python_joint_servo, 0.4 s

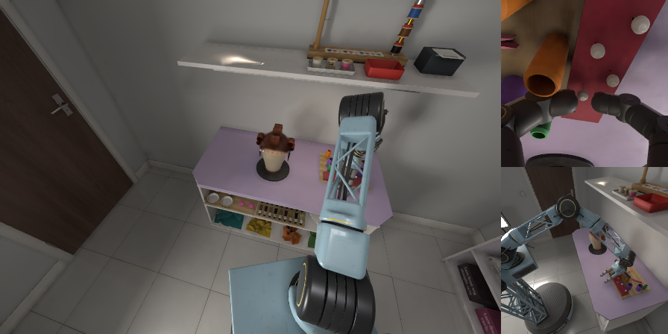R joints 26 63 -25 79 44 57 123, 671 -453 50, 6 25 -97, -98 22 -1, 13, tips 0 -19 158, 30 120 161, 0 17 160, -30 125 157. Torso joints 549. Base. Camera 18 191 938, 66 -10 -74, -15 -99 0
arm.servo_j([0.461, 1.106, -0.431, 1.370, 0.764, 0.990, 2.152])
arm.gripper.move(0.013)
arm.move_thumb(0.000, -0.019, 0.158)
arm.move_index(0.030, 0.120, 0.161)
arm.move_middle(0.000, 0.017, 0.160)
arm.move_ring(-0.030, 0.125, 0.157)
torso.move(0.549)
base.move(0.000, 0.000, 0.000)

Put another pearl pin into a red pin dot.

arm.gripper.move(0.002)
arm.move_thumb(0.000, -0.013, 0.158)
arm.move_index(0.030, 0.125, 0.157)
arm.move_middle(0.000, 0.010, 0.160)
